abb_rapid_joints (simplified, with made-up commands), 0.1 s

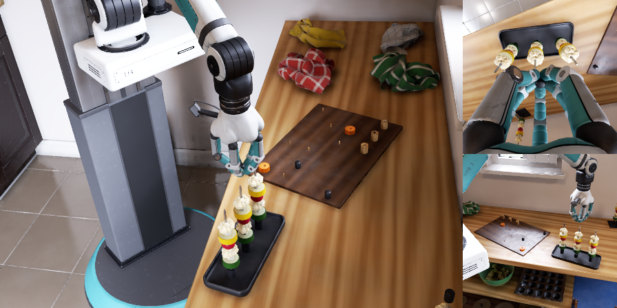R joints 6 36 87 0 57 -64, 656 -61 1068, 0 1 -100, 53 85 0, 9, tips 0 -13 146, 13 -4 146, 7 11 146, -6 10 146, -11 -4 146. Torso joints 780. Base. Camera 1431 -606 1797, -67 45 -59, 61 79 -8
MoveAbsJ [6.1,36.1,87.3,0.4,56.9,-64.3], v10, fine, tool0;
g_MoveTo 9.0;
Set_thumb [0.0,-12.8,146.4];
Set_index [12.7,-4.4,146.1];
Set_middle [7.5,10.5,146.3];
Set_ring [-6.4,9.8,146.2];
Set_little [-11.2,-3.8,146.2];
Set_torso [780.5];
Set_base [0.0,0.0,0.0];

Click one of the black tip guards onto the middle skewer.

MoveAbsJ [6.9,37.6,87.1,0.1,55.3,-65.0], v150, fine, tool0;
g_MoveTo 0.0;
Set_thumb [0.0,3.5,136.5];
Set_index [-10.2,2.8,129.2];
Set_middle [-3.9,-11.2,130.3];
Set_ring [6.5,-9.5,130.4];
Set_little [9.9,4.9,131.2];
Set_base [-0.1,-0.2,0.0];
